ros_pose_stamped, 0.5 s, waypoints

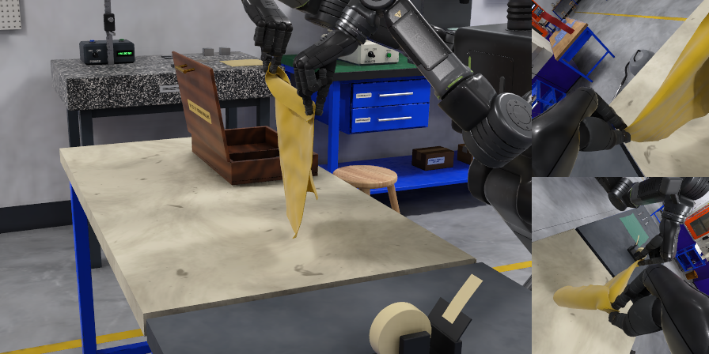R 560 -62 327, 13 4 -99, -26 97 0, 0, tips 15 35 125, 19 49 125, 6 45 63, -10 43 56, -22 42 51. L 560 145 281, 0 0 -100, -96 26 0, 0, tips 15 -40 126, 16 -56 127, 6 -45 63, -10 -43 56, -22 -42 51. Base. Camera 1103 1321 535, -34 -90 -28, -93 36 0
right_pose: {position: {x: 0.5601, y: -0.0624, z: 0.3268}, orientation: {x: -0.129, y: 0.989, z: 0.010, w: 0.068}}
right_gripper: {position: 0.0000}
right_thumb: {thumb_x: 0.0152, thumb_y: 0.0350, thumb_z: 0.1251}
right_index: {index_x: 0.0188, index_y: 0.0492, index_z: 0.1251}
right_middle: {middle_x: 0.0064, middle_y: 0.0451, middle_z: 0.0629}
right_ring: {ring_x: -0.0099, ring_y: 0.0428, ring_z: 0.0558}
right_little: {little_x: -0.0221, little_y: 0.0419, little_z: 0.0512}
left_pose: {position: {x: 0.5596, y: 0.1449, z: 0.2815}, orientation: {x: -0.607, y: 0.795, z: -0.002, w: 0.001}}
left_gripper: {position: 0.0000}
left_thumb: {thumb_x: 0.0145, thumb_y: -0.0403, thumb_z: 0.1260}
left_index: {index_x: 0.0159, index_y: -0.0556, index_z: 0.1267}
left_middle: {middle_x: 0.0063, middle_y: -0.0451, middle_z: 0.0625}
left_ring: {ring_x: -0.0100, ring_y: -0.0429, ring_z: 0.0559}
left_little: {little_x: -0.0218, little_y: -0.0416, little_z: 0.0512}
base: {forward: 0.0000, left: 0.0000, turn_left: 0.000}

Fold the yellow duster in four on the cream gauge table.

right_pose: {position: {x: 0.5606, y: -0.0631, z: 0.3262}, orientation: {x: -0.129, y: 0.989, z: 0.010, w: 0.068}}
right_thumb: {thumb_x: 0.0162, thumb_y: 0.0501, thumb_z: 0.1203}
right_index: {index_x: 0.0194, index_y: 0.0362, index_z: 0.1198}
right_middle: {middle_x: 0.0065, middle_y: 0.0444, middle_z: 0.0634}
right_ring: {ring_x: -0.0099, ring_y: 0.0429, ring_z: 0.0555}
right_little: {little_x: -0.0215, little_y: 0.0412, little_z: 0.0520}
left_pose: {position: {x: 0.5606, y: 0.1443, z: 0.2813}, orientation: {x: -0.608, y: 0.794, z: -0.001, w: 0.001}}
left_gripper: {position: 0.0006}
left_thumb: {thumb_x: 0.0164, thumb_y: -0.0586, thumb_z: 0.1201}
left_index: {index_x: 0.0188, index_y: -0.0373, index_z: 0.1207}
left_middle: {middle_x: 0.0063, middle_y: -0.0448, middle_z: 0.0631}
left_ring: {ring_x: -0.0101, ring_y: -0.0432, ring_z: 0.0557}
left_little: {little_x: -0.0214, little_y: -0.0416, little_z: 0.0511}
